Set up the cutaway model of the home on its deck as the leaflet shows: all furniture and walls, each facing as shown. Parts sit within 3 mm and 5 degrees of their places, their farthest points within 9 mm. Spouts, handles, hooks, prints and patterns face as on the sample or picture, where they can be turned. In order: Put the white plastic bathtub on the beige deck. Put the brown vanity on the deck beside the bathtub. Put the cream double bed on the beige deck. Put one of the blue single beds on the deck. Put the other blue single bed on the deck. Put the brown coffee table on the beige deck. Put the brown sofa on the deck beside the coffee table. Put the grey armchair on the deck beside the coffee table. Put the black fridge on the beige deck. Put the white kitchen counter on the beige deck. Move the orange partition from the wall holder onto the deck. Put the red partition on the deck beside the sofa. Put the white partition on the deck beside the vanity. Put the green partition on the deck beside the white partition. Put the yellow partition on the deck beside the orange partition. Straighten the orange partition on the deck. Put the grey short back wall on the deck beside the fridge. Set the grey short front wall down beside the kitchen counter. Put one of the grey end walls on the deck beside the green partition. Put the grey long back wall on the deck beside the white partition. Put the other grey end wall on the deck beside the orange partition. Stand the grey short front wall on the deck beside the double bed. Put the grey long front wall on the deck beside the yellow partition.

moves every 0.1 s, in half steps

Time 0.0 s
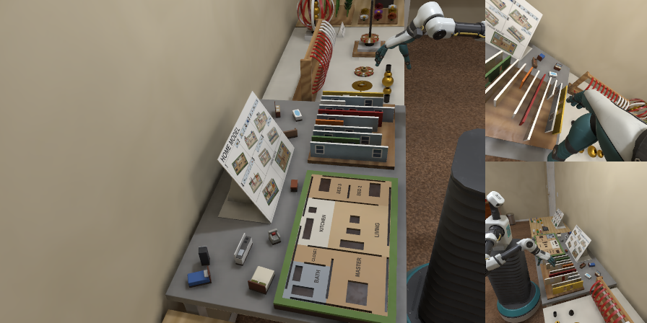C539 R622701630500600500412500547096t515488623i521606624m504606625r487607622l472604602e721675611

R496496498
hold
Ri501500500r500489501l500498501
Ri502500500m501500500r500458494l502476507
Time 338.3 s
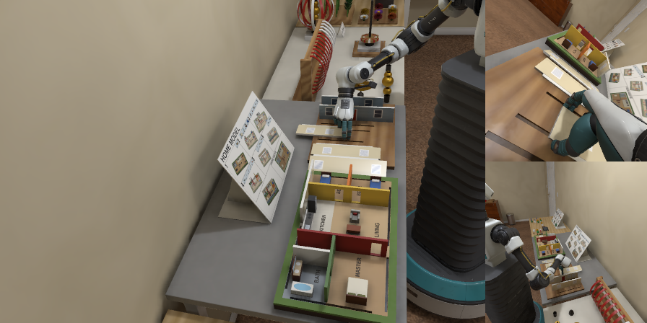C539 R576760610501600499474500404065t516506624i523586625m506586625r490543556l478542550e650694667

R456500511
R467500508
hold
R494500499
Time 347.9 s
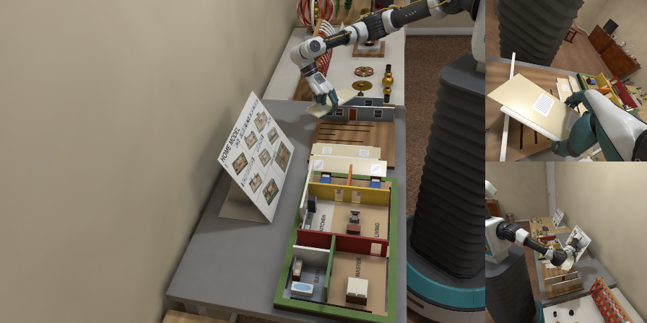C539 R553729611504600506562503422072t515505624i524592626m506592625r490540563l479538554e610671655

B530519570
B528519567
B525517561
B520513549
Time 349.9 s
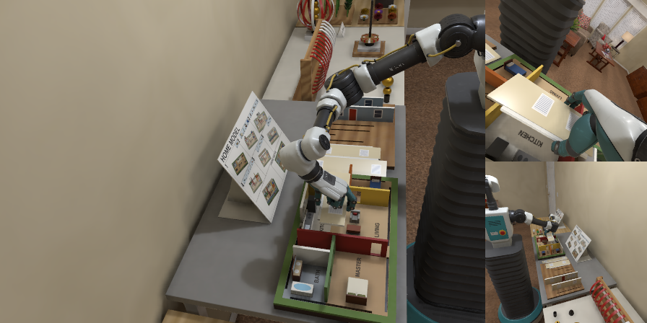C539 R540730479499600507596503473072t515505624i524592626m506592625r490540563l479538554e559670544

hold
hold
hold
R499506496
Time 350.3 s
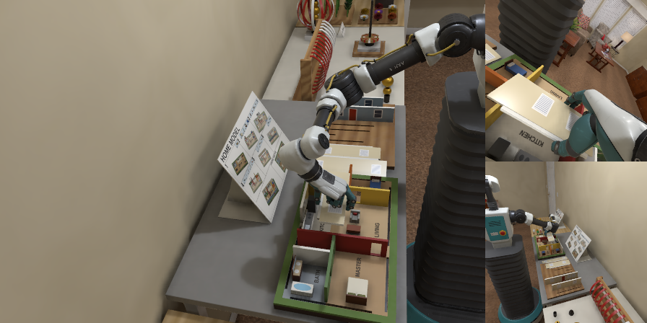C539 R540730479499600507596503473072t515505624i524592626m506592625r490540563l479538554e560671544

R496516498
R497522499501502502500
R500518500
R502510499
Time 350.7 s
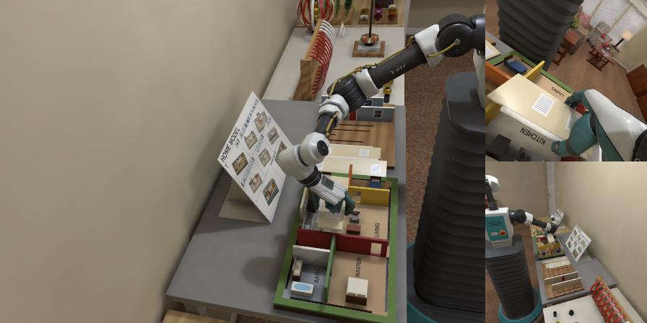C539 R539734479499600508596503472072t515505624i524592626m506592625r490540563l479538554e562675542

hold
hold
hold
R502512503
R503526505
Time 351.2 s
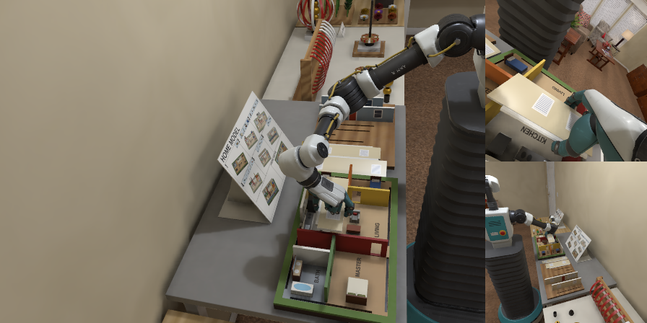C539 R539736479499600508596503472072t515505624i524592626m506592625r490540563l479538554e562676541

R503528505
R501518502
R503508501
hold
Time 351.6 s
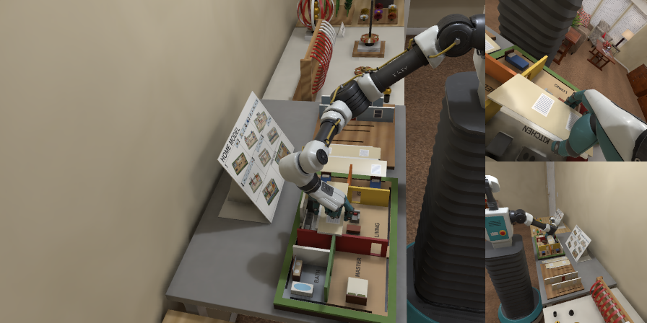C539 R539740479499600508596503472072t515505624i524592626m506592625r490540563l479538554e564679540

R503496501
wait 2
Rt500512500i500494500m500494500
Rt500499500i500499500m500499500
Rt500498500i500502500m500502500
Rt500497500i500504500m500504500
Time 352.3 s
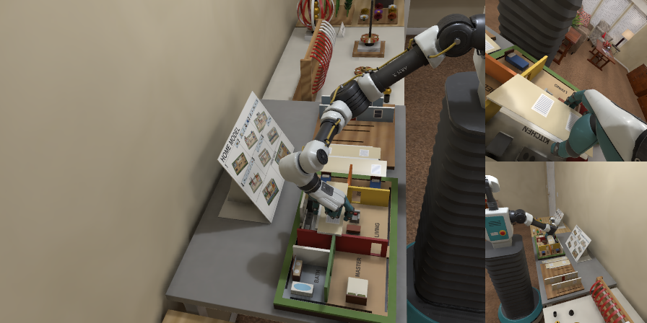C539 R539740479499600508596503472077t515502624i524593625m507593625r490540563l479538554e564679540

Rt500492500i500508500m500508500r500500501l500500501
Ri500505500m500506500r500500502l500500503
Rt500496500i500501500m500502500
R503494501r500500502l500501503
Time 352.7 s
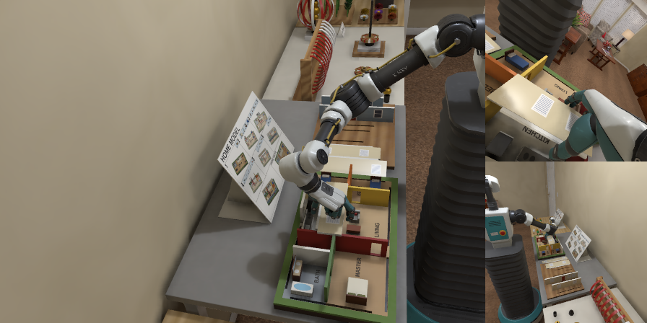C539 R539740479499600508596503472089t515494624i524598626m507599625r490540565l479538557e564679540

R503482501
R506466498
R526454485498510501500l500500501
R549452469497522499500
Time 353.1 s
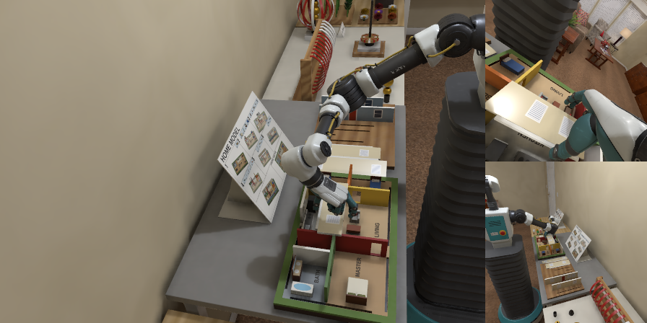C539 R542734477498600507595504468089t515495624i524598626m507599625r490540566l479539559e562675543

R573464454497532499500
R586480445496536498500
R591492445494538499500
R591496442496540501500
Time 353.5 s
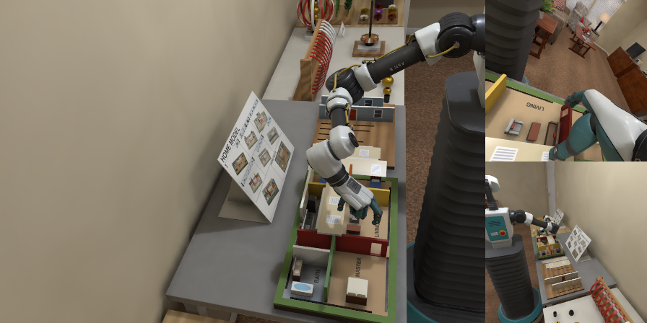C539 R559730467500600505584503445089t515495624i524598626m507599625r490540566l479539559e561672549

R588496444496540501500
R583496445494538499500
R567496456496530501500
R549496469497520499500
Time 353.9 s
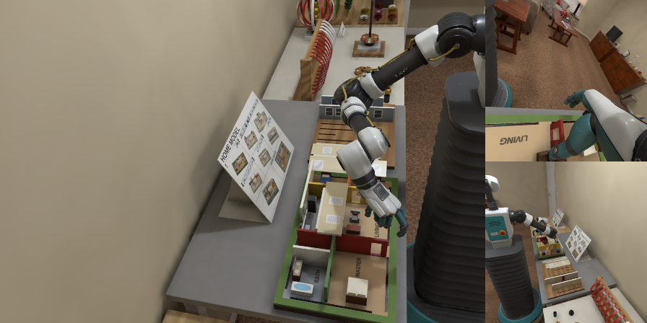C539 R574730457501600502568501427089t515495624i524598626m507599625r490540566l479539559e568683549

R525496483498510501500
R510498493
hold
hold
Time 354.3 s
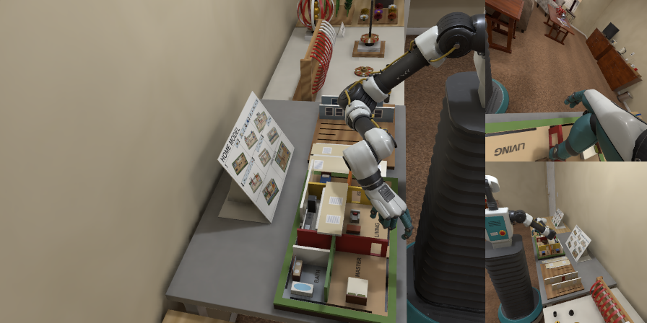C539 R576730455500600502566501425089t515495624i524598626m507599625r490540566l479539559e571686549

hold
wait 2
R503498498
hold
hold
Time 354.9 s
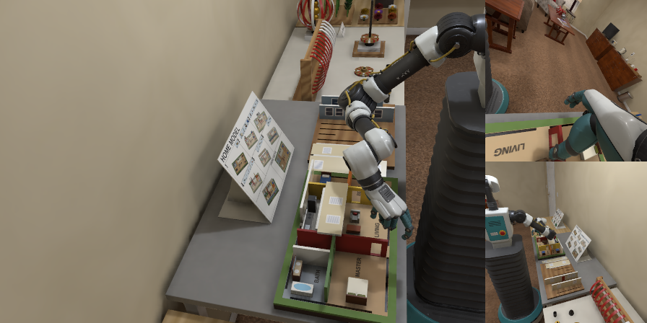C539 R576730455500600502566501425089t515495624i524598626m507599625r490540566l479539559e571687548

R502498499
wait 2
B498500496
B492499484
B484498468
B476498452
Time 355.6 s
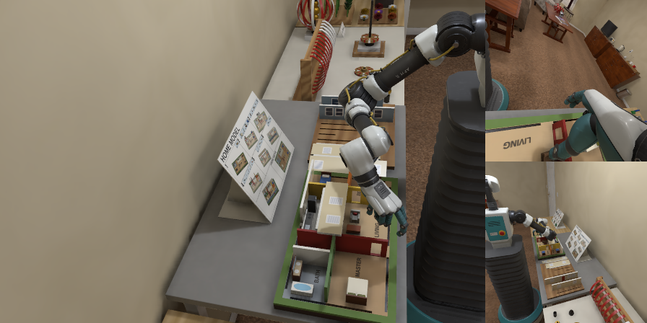C539 R573731461501600502563501422089t515495624i524598626m507599625r490540566l479539559e573687556

B470498440
B466498432
B465497430
B466497431
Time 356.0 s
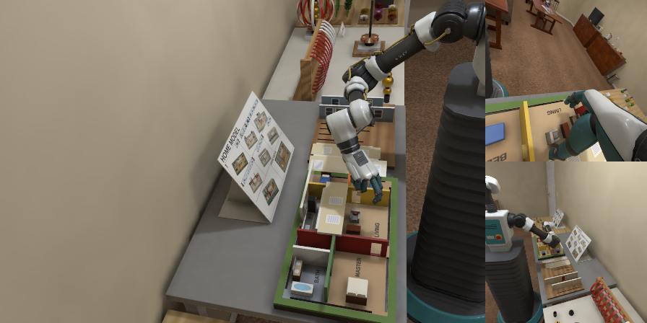C539 R566730497501600502547501412089t515495624i524598626m507599625r490540566l479539559e584686589

B470498438
B476499450
B483499465
B492499482
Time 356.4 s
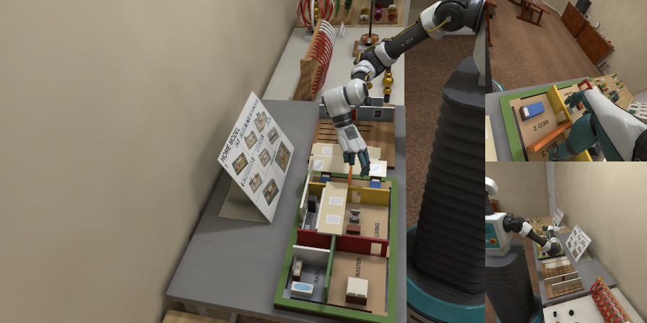C539 R566730525501600501533501406089t515495624i524598626m507599625r490540566l479539559e597687612

B495498489
B493495482
B486492466
B478489450
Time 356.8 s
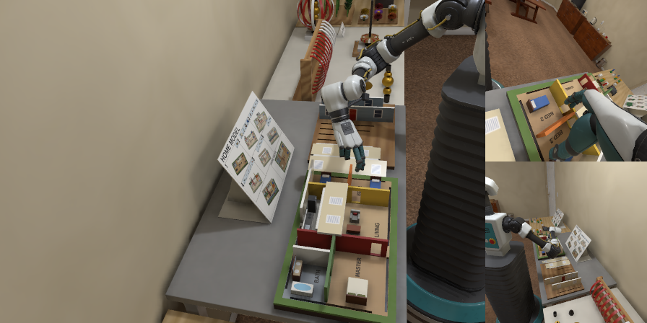C539 R564731534501600502528502404089t515495624i524598626m507599625r490540566l479539559e601687621

B472486438
B469484431
B469484430
B471485434
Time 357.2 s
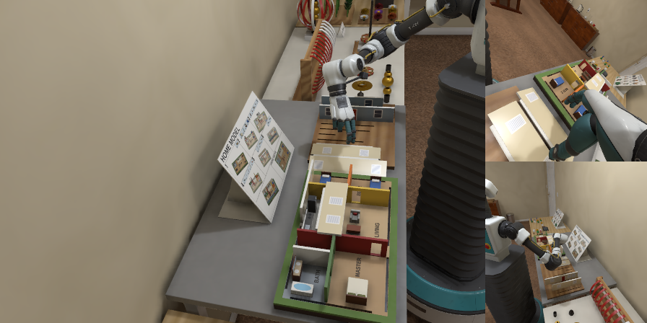C539 R567730573501600501509501400089t515495624i524598626m507599625r490540566l479539559e619686650

B474487439
B480490453
B486493466
B494497484
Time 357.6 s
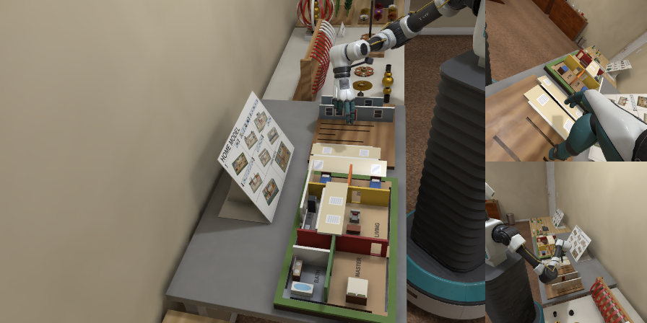C539 R574730599501600501494501400089t515495624i524598626m507599625r490540566l479539559e636687668

hold
hold
hold
hold
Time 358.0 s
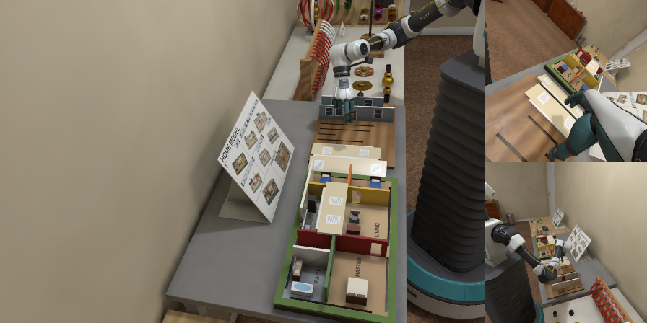C539 R573730599502600501493501400089t515495624i524598626m507599625r490540566l479539559e637687668

hold
hold
hold
hold
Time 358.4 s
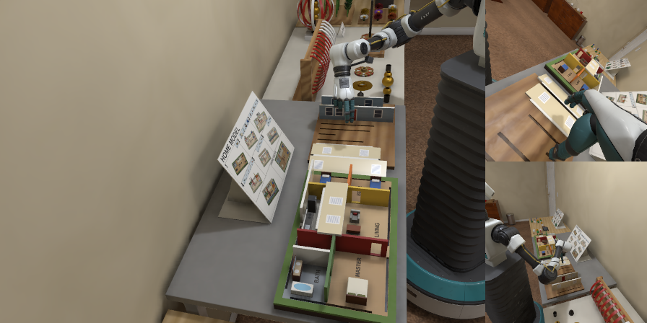C539 R574730600502600501493501400089t515495624i524598626m507599625r490540566l479539559e637687669

hold
R503512486500504500500
R506528474500510500500
R513546459498516501500
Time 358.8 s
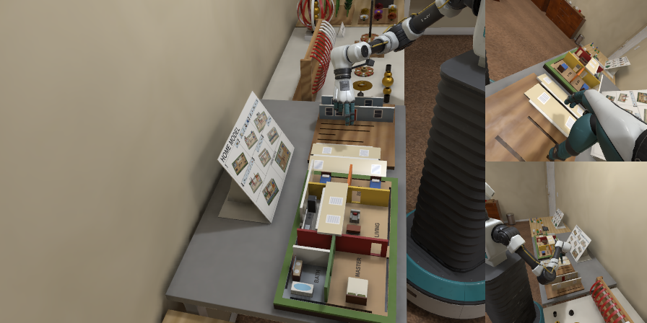C539 R574733598502600501490501400089t515495624i524598626m507599625r490540566l479539559e639691665

R515558451499518503500
R515570448499520503500
R513570452501518502500
R509558467501512502500
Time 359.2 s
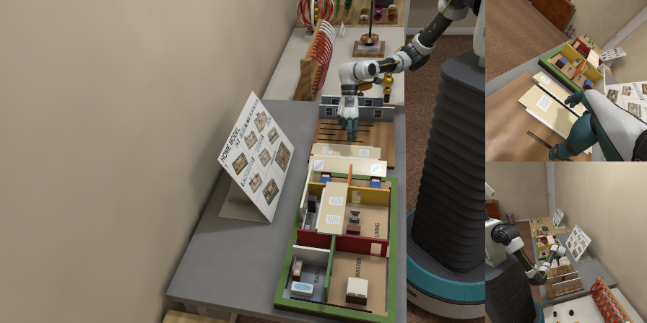C539 R577747588501600500477500403089t515495624i524598626m507599625r490540566l479539559e649706649

R504542481501506502500
R503522493
R502506499500502500500
R502498499
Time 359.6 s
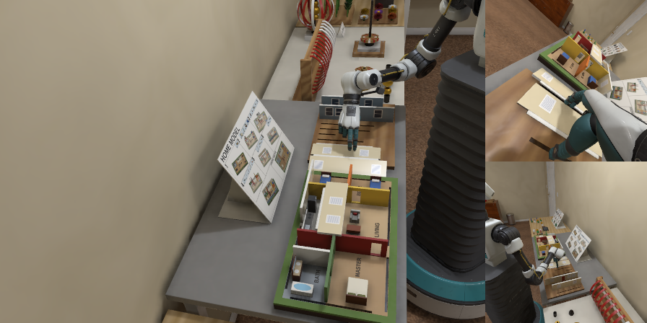C539 R577753586500600500474500403089t515495624i524598626m507599625r490540566l479539559e652709643

hold
hold
R502510496
R502522496499500503500
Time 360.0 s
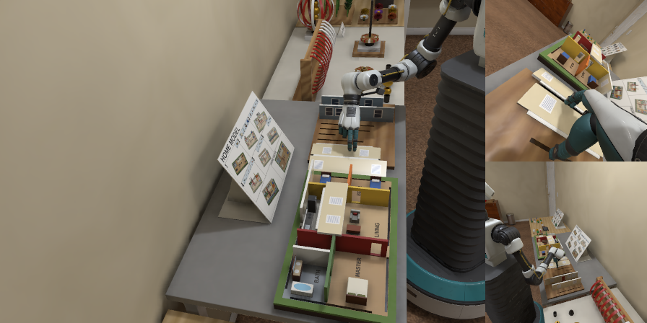C539 R577754586500600500474500403089t515495624i524598626m507599625r490540566l479539559e653709643

R502524496
R502518499
R500512500
R500508500
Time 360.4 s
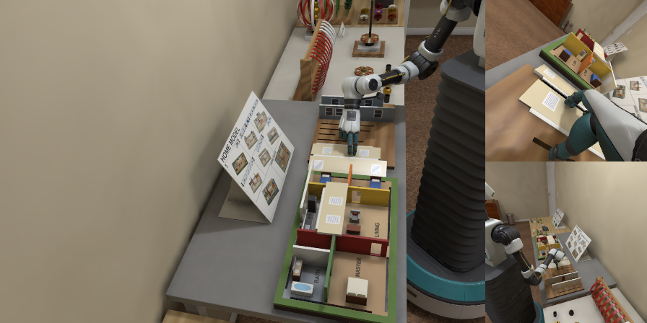C539 R577758586499600500474500403089t515495624i524598626m507599625r490540566l479539559e654710641

hold
R502502499
hold
Rm499500501
hold
R502502503
R502502510
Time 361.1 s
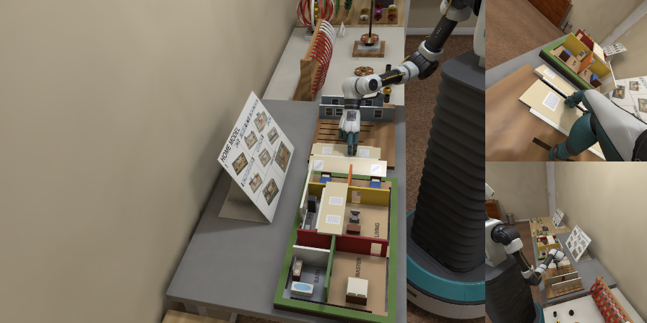C539 R578758586499600499474499403089t515495624i524598626m506599625r490540566l479539559e654709642

R503502522
R506502533
R506502537m500496501
R507502539
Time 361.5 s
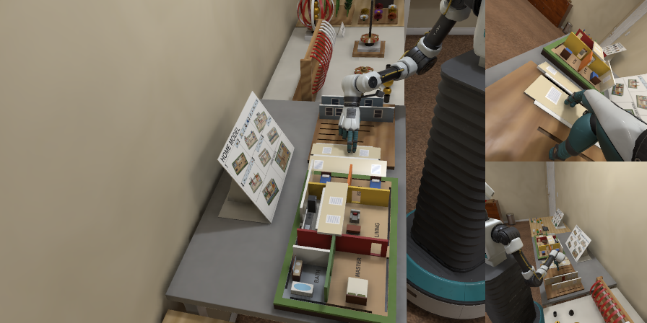C539 R578759591499600499474499403090t515495624i524598626m506602625r490540566l479539559e654707649

R506502530m500494501
R506502515
Rm500493500
hold
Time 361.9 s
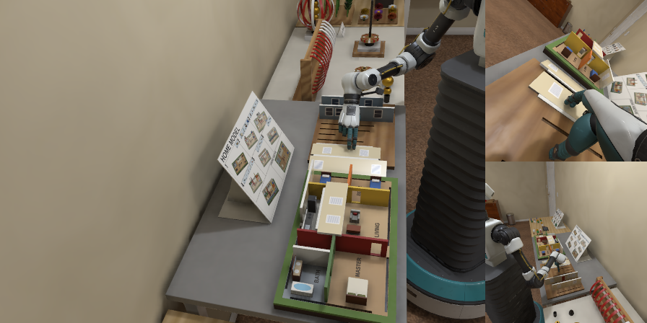C539 R579758595499600499474498403089t515495624i524598626m506600625r490540566l479539559e655705654

Rm500494500
R501500502
R499486503m500495501
R493468505
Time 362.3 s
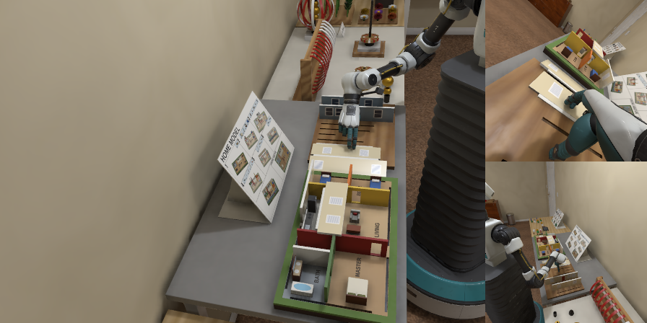C539 R579758595499600499474499403087t515495624i524598626m506595625r490540566l479539559e654704654

R467460513502500499500m500501500
R439466525502500499500m500504500
R416480536503500498500
R408494539503500498500
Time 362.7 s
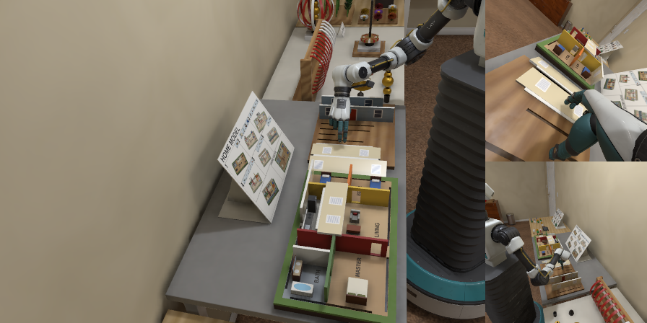C539 R568752600500600501474501403088t515495624i524598626m506597626r490540566l479539559e644700656

R405502542503500498500
R408504539
R411502540503500501500
R419502537503500501500
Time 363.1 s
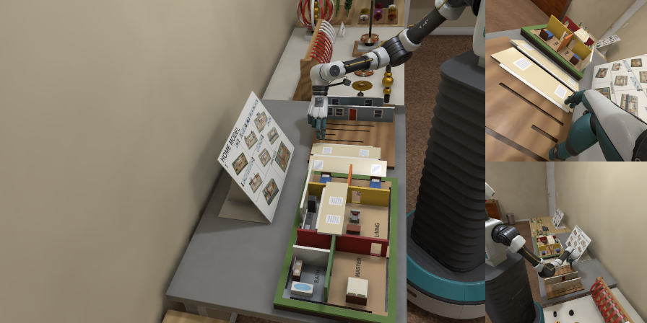C539 R549753609502600502474502403088t515495624i524598626m506598626r490540566l479539559e629696649

R437502529
R455500519503502501500
R478498510
hold
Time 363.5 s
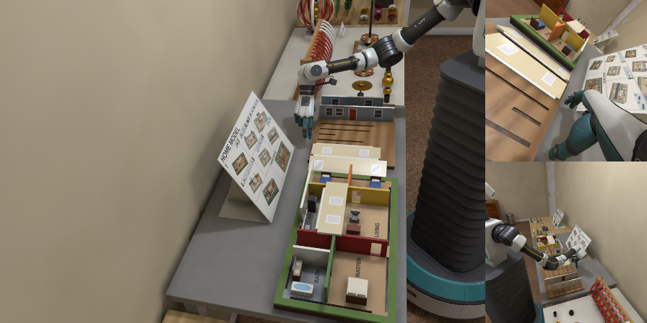C539 R538754614502600503473504404088t515495624i524598626m506598626r490540566l479539559e619692642

hold
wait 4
R503496501
hold
hold
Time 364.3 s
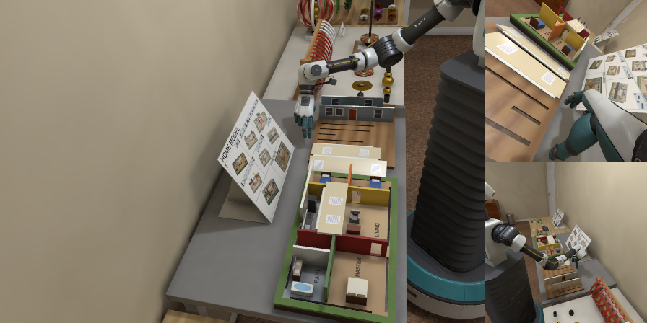C539 R538754614502600504473504404088t515495624i524598626m506598626r490540566l479539559e620692642

hold
B503503500
B511512500
B520522500
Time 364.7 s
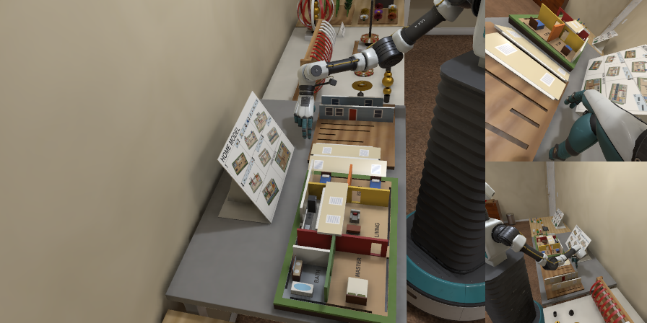C539 R538754612501600503473503404088t515495624i524598626m506598626r490540566l479539559e619692640

B524527500
B521523500
B512513500
hold
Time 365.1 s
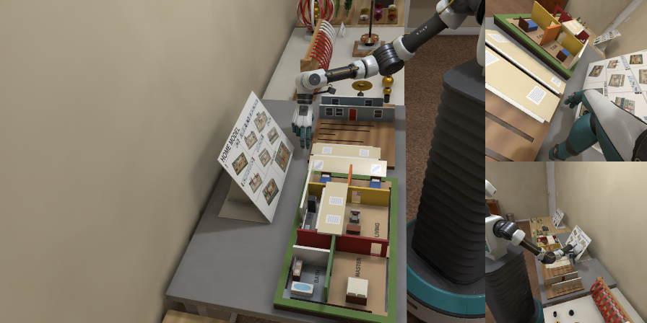C539 R534754597502600504474505404088t515495624i524598626m506598626r490540566l479539559e616692627

hold
hold
hold
hold
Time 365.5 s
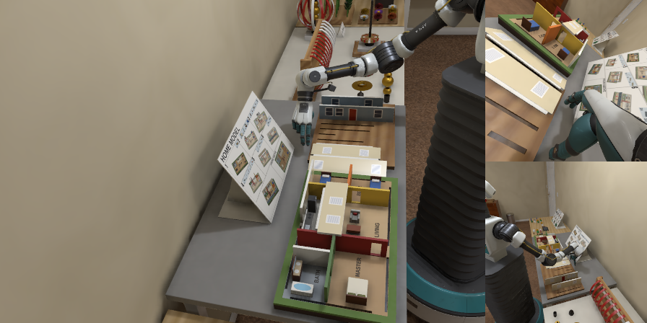C539 R535754602502600503473503404088t515495624i524598626m506598626r490540566l479539559e616692629

hold
hold
hold
hold
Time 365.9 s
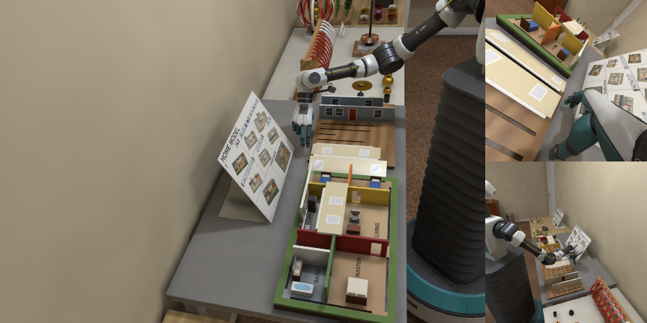C539 R535754600502600504473504404088t515495624i524598626m506598626r490540566l479539559e616692628

hold
R503510498498500501500
R505524494
R505528494498498501500
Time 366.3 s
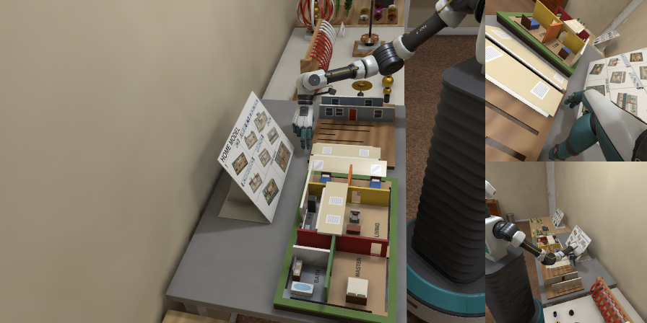C539 R535757600501600503473503404088t515495624i524598626m506598626r490540566l479539559e616693627

R503518498
R508508497
R517500496
R529496492
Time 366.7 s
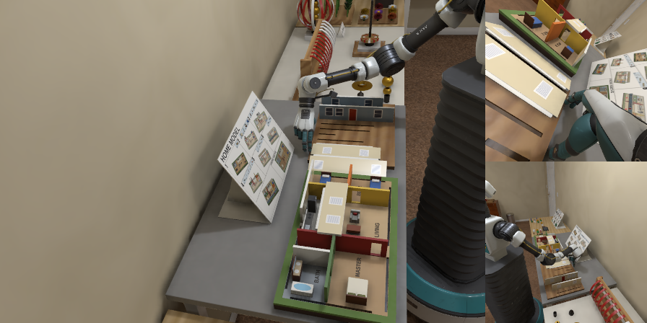C539 R537760599501600502474503403088t515495624i524598626m506598626r490540566l479539559e617694626

R536496492
R538496491
R538496488
R538496488
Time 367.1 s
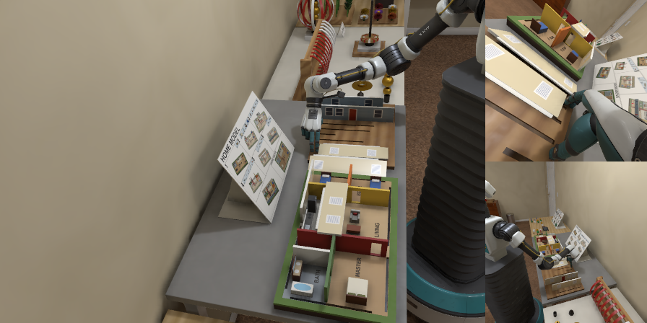C539 R544760597501600502474503403088t515495624i524598626m506598626r490540566l479539559e624696632

R539498490i500501500
R538498491
R533498492
R523496494
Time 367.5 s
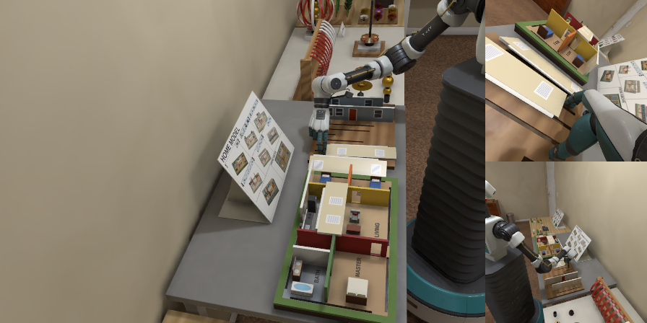C539 R551760596501600502474503403089t515495624i524599626m506598626r490540566l479539559e630698636

Ri500499500
hold
hold
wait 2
R501498497
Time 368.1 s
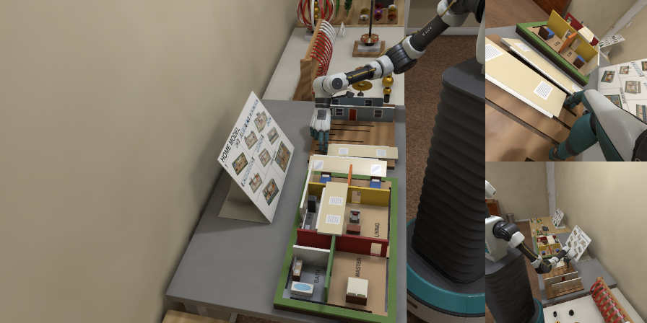C539 R552760596501600502474503403088t515495624i524598626m506598626r490540566l479539559e631698637

hold
R501498497
hold
hold
R502480499
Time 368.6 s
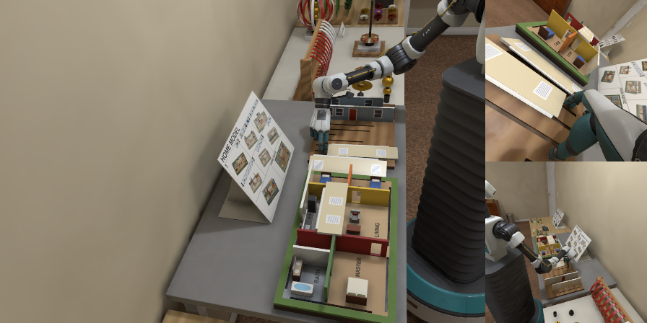C539 R552760595501600502474503403088t515495624i524598626m506598626r490540566l479539559e631698636

R505466497
R533464487
R565476474
R590486465498498501500
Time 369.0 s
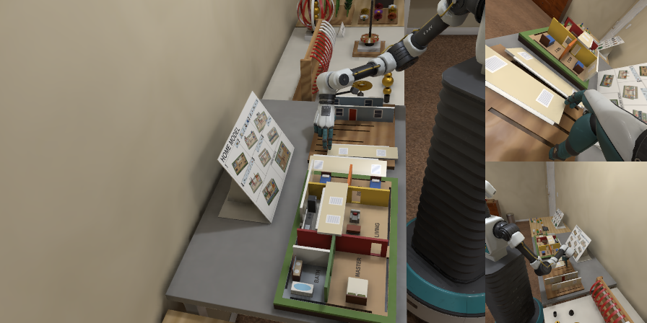C539 R557754593501600503474503403088t515495624i524598626m506598626r490540566l479539559e636698642

R599492460
R601498459
R599498460
R599498460498498501500
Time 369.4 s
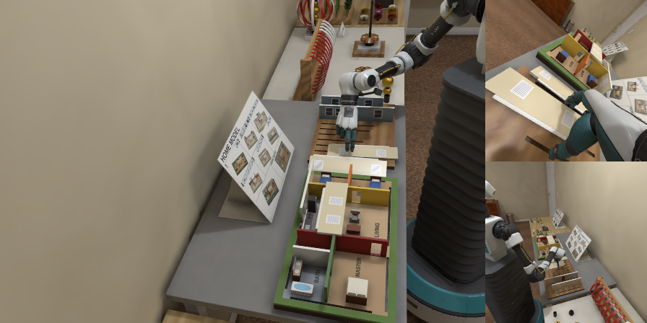C539 R578754585500600502475502403088t515495624i524598626m506598626r490540566l479539559e651701646

R599498460
R601500459499498498500
R598500459499498498500
R592502461
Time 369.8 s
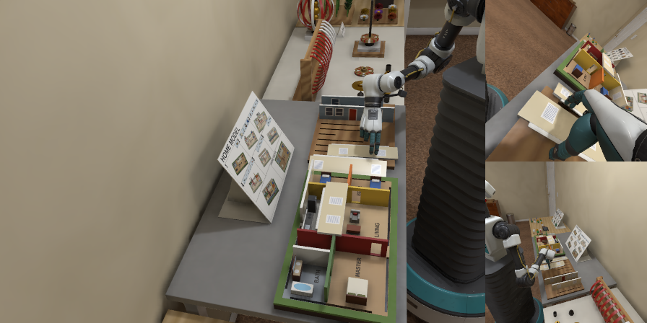C539 R598754577500600501476501403088t515495624i524598626m506598626r490540566l479539559e669705641

R585504465
R566510472
R542516480500498500500
R519512489
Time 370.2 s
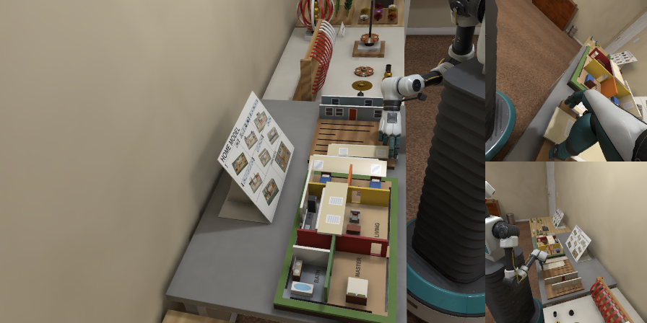C539 R612756572499600500477500403088t515495624i524598626m506598626r490540566l479539559e686708630

hold
R499500498
hold
hold
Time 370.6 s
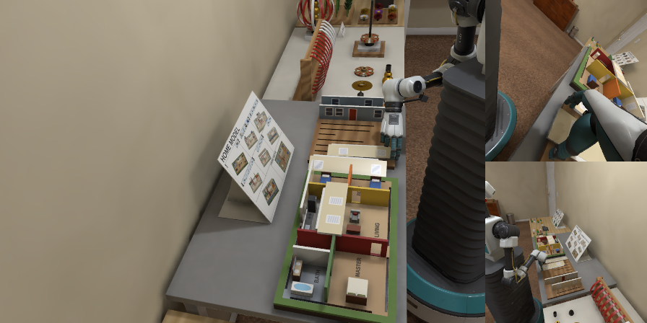C539 R613757571499600500477500403088t515495624i524598626m506598626r490540566l479539559e687709629

hold
hold
R499498496
hold
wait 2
